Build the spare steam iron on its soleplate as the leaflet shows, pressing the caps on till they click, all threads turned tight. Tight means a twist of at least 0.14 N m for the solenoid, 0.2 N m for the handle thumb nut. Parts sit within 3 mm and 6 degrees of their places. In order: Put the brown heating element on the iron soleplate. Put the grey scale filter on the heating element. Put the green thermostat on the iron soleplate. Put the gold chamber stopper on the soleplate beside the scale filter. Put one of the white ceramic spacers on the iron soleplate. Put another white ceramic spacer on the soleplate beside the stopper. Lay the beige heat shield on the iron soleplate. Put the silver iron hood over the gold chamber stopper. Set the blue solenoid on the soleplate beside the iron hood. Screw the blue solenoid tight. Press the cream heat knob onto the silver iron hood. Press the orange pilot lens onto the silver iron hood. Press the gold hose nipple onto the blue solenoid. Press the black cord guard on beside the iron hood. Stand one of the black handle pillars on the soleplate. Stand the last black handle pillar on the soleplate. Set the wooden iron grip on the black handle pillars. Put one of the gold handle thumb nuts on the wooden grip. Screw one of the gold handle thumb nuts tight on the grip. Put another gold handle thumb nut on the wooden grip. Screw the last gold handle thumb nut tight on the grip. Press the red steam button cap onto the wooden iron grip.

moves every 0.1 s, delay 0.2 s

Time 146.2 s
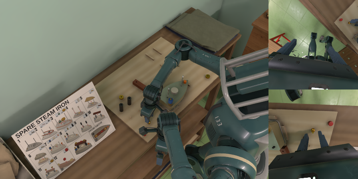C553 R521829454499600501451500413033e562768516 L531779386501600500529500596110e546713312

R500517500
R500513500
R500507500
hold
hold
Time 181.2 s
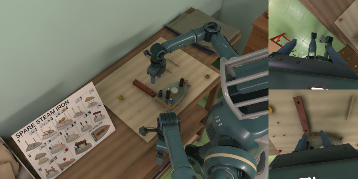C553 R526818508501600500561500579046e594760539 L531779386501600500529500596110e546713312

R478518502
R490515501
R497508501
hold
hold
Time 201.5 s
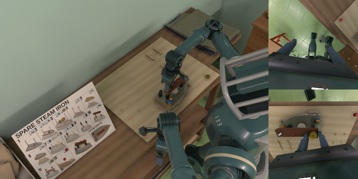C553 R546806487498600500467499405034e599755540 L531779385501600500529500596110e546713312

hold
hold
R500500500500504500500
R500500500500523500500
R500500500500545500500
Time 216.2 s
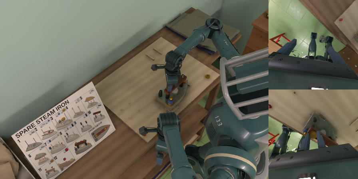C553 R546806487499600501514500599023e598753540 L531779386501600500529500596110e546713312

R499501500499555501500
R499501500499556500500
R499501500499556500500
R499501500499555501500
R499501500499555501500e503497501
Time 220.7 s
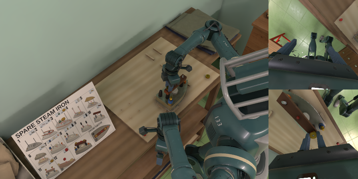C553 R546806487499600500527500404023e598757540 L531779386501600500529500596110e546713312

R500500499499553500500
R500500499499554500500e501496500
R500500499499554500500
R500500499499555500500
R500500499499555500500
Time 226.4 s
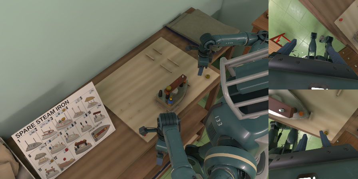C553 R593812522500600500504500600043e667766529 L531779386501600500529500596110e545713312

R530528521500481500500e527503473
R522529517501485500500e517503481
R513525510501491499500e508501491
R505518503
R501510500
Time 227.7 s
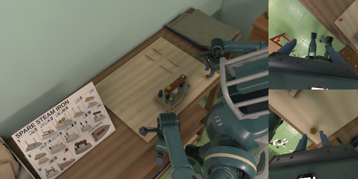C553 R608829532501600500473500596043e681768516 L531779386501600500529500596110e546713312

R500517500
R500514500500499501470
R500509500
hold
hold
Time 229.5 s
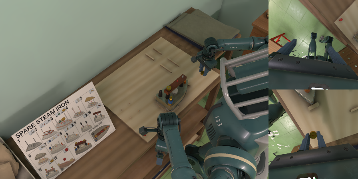C553 R594820525500600501433499575024e667766529 L531779386501600500529500596110e546713312

R466472482500469500500
R466473482500469500500
R468474483500471500500
R473478486499476500500
R480485489499482500500
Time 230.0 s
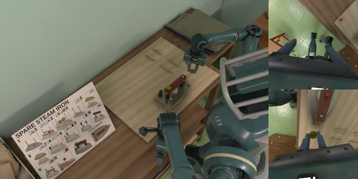C553 R575804515500600501403500523024e642760541 L531779386501600500529500596110e546713312

R488497494500489500500
R494505498500495500500
R498505499
hold
hold
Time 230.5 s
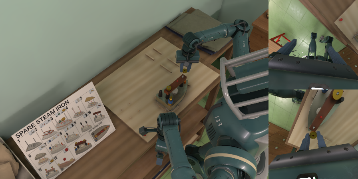C553 R567800510500600500400500499024e633758543 L531779386501600500529500596110e546713312

hold
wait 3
R499502496
R497503493
R497505493
R497506495
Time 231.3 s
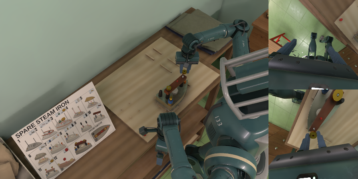C553 R567801509500600500400500499024e632757543 L531779386501600500529500596110e546713312

R499507497
R500507499
R500507500
R500506500
hold
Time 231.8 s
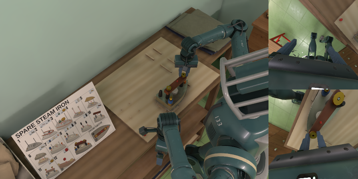C553 R566805507500600500400500499024e631758543 L531779386501600500529500596110e546713312

hold
R500501501500524500500
R500501501501548500500
R500500501501556500500
R500500501500556501500
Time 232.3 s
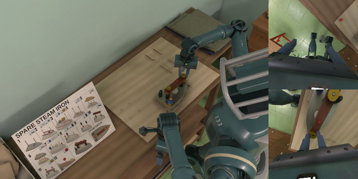C553 R566805507500600501410500544024e631758543 L531779385501600500529500596110e546713312

R500501501500557501500
R500501501501557500500
R500501501501556500500
R500501501500557500500e501497500 Le500501500
R500501501501557500500
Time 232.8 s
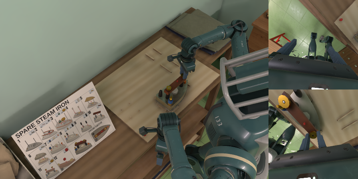C553 R566806507500600500485500599024e631759543 L531779385501600500529500596110e546713312

R500501501501557500500
R500501501500556501500
R500501502501556500500
R500501502500557500500
R500501502500557500500
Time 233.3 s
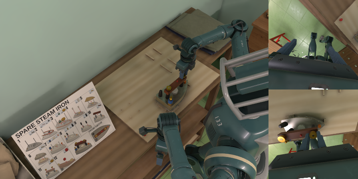C553 R566806507500600500580500560024e631758543 L531779385501600500529500596110e546713312

R500501502501557500500
R500501502501557500500
R500501502500556500500
R501501502500552500500e501497500 Le500500499
R501501502501533500500
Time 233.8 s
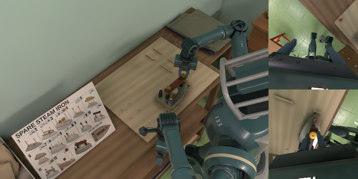C553 R566806507499600500590501457024e631758543 L531779385501600500529500596110e546713312

R501501502501512500510
R501501502500502500509
hold
R500500500
hold
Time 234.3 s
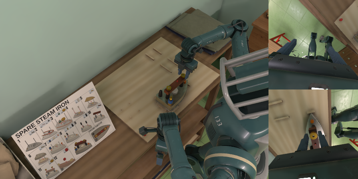C553 R566806508499600500574500432033e632758543 L531779386501600500529500596110e545713312

hold
hold
R499499499501476500500
R499499498501452499500
R499500499500445499500
R499500500500445499500
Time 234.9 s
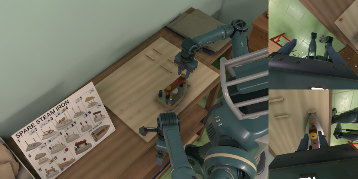C553 R566806507499600501588501453033e631758543 L531779386501600500529500596110e546713312

R500500500500445500500
R500500500500445500500
R500500500500444500500
R500500500500444499500
R500500500500445499500e501497499
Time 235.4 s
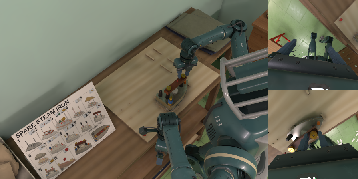C553 R565806507500600501584500554033e630758543 L531779386501600500529500596110e546713312

R500500500500445500500
R500500500500444500500
R500500500500445499500
R500500500500445499500
R500500500500444500500
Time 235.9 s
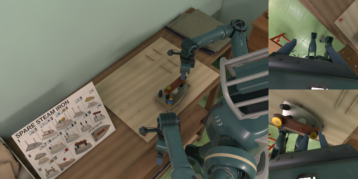C553 R566806507500600501493499600033e630758543 L531779386501600500529500596110e545713312

R500500500500444500500
R500500500500445499500
R500500500500445499500
R500500500500445499500
R501500500500445499500e502497499
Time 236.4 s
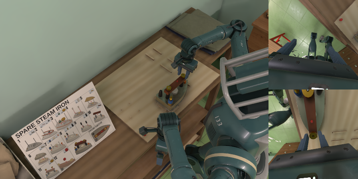C553 R565806507500600502410499543033e630758544 L531779386501600500529500596110e545713312

R500500500499444500500
R500500500499444500500
R500501500500445499500
R500500500500445499500
R500500500500448500479
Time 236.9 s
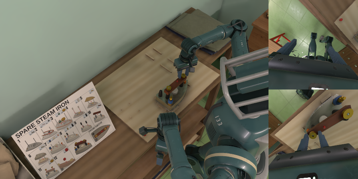C553 R566806507500600501419500441033e630758543 L531779386501600500529500596110e545713312

R500500500500468500500
R500500500500489500500
hold
hold
hold
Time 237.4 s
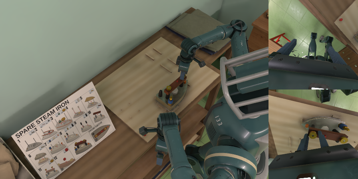C553 R565806507500600501467501406033e631758543 L531779386501600500529500596110e545713312

hold
hold
R500500499500504500500
R500500499500524500500
R500500499500545500500
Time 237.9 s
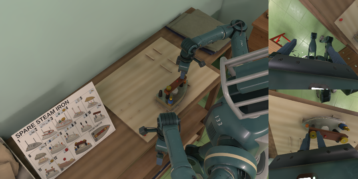C553 R566806507500600501466501406023e631758543 L531779386501600500529500596110e545713312

R500500499500554500500
R500500499500555500500
R500500499500556501500e500497500 Le501500500
R499500499500556501500
R499500499500556501500
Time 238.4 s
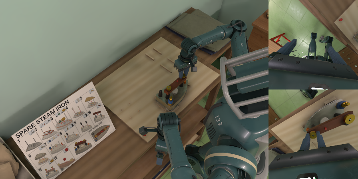C553 R566806507500600501406500466023e631758543 L531779386501600500529500596110e545713312

R499500499500557501500
R499500499500557501500
R499500499500556501500
R499500499501556501500
R498500499501556501500
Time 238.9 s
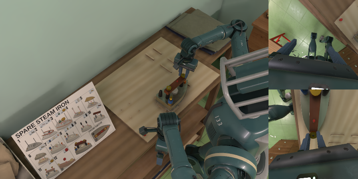C553 R566806507500600501425500566023e631758543 L531779386501600500529500596110e546713312

R498500499501556501500
R498500499501557501500e501497499
R498500499501556501500
R498500500501556501500
R498500500501556501500
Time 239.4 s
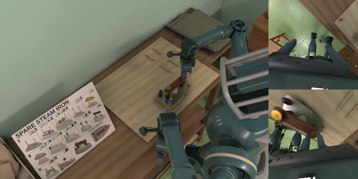C553 R566806507501600501521499598023e630758543 L531779386501600500529500596110e545712312

R498500500501556501500
R498500500501556501500
R499500500501557501500
R499500500501556501500
R499500500501556501500
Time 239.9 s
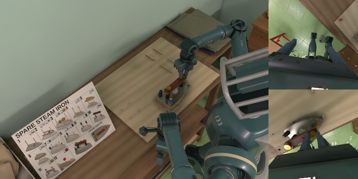C553 R566806507500600500595500530023e631758543 L531779386501600500529500596110e545712312

R499500500501556501500e499497500 Le501500500
R499500500501552501500
R499500500500532501500
R500500500500511500510
hold
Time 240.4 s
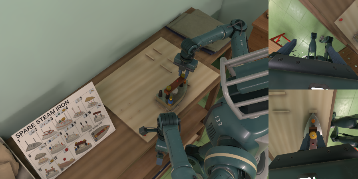C553 R566806507500600501577500436023e630758543 L531779386501600500529500596110e546712312

hold
hold
hold
hold
hold
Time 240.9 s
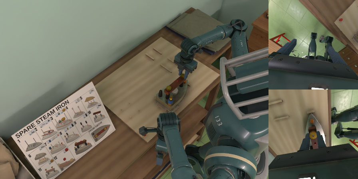C553 R566806507500600501574500433033e630758543 L531779386501600500529500596110e546712312

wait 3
R500500500500476500500
R500500500500453500500
R500500500500446500500
R499500500500445500500
R500500500500445500500
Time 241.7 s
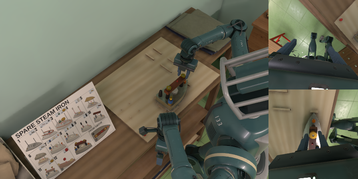C553 R566806507500600501596500473033e630758543 L531779386501600500529500596110e546712312

R500500500500445500500
R500500500500445499500
R500500500500445499500
R500500500500445500500e501497500 Le501500500
R500500500500445500500
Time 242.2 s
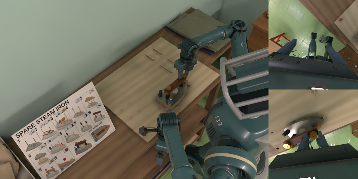C553 R566806507500600501571499571033e630758544 L531779386501600500529500596110e546712312

R500500500500445500500
R500501500500445500500
R500500500500445500500
R500500500500445499500
R500500500500445499500
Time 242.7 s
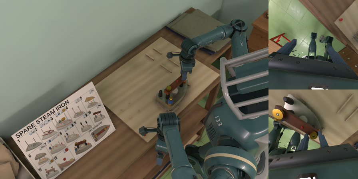C553 R566806507499600501474499596033e631758543 L531779386501600500529500596110e546712313

R500500500500445500500
R500500500500445500500
R500500500500445500500e500497500 Le500501500
R500500500500445499500
R500499500500445500500
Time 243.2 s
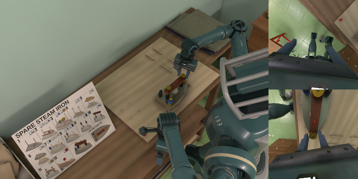C553 R566806507500600501403499525033e631758543 L531779386501600500529500596110e546712313

R500500500500445500500
R500500501500444500500
R500500500501445499500
R500500500501445499500
R500500500500445499500
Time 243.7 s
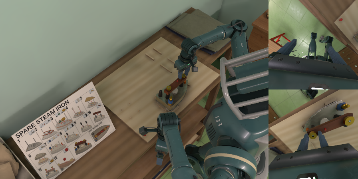C553 R566806507499600501439501421033e631758543 L531779386501600500529500596110e546713312

R500500500500449499480
R500500500500468500500
hold
hold
R500500500500504500500
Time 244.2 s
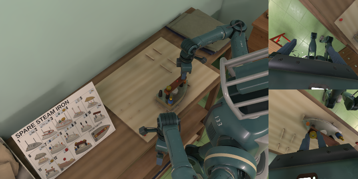C553 R566806507500600501505501400023e630759543 L531779386501600500529500596110e546713312

R500500500500523500500
R500500500500544500500e501497499
R500500499500553501500
R500500499500555501500
R500500499500556501500
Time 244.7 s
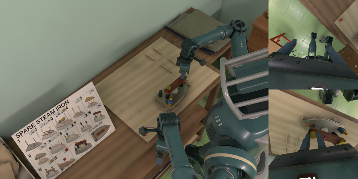C553 R566806507500600501461501408023e630758543 L531779386501600500529500596110e546712313

R500500499500555501500
R500500499500555501500
R499500499500555501500
R499500499500555502500
R499500499500555502500
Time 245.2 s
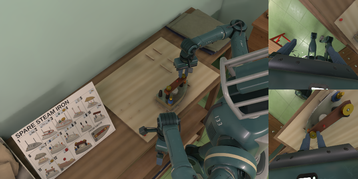C553 R566806507501600502401501489023e630758544 L531779386501600500529500596110e546712313

R499500499500556502500e502497500 Le501500500
R499500499500556502500
R498500499500555502500
R498500499500554502500
R498500499501555502500
